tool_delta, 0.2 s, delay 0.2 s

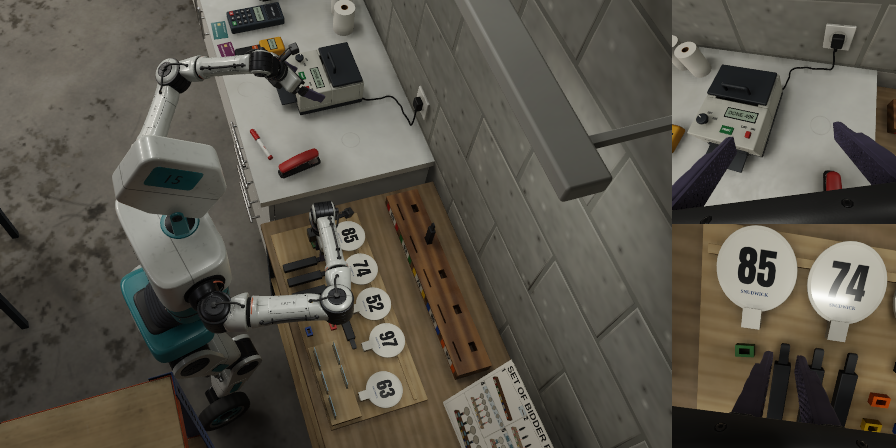R 34 1995 983, 0 100 0, 31 0 -95, 30. L -23 1697 1416, 48 79 39, 63 0 -78, 128. Base. Camera 2058, 4 88 48, 100 -4 0

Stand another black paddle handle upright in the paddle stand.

R501500533 L500500500 B500500500
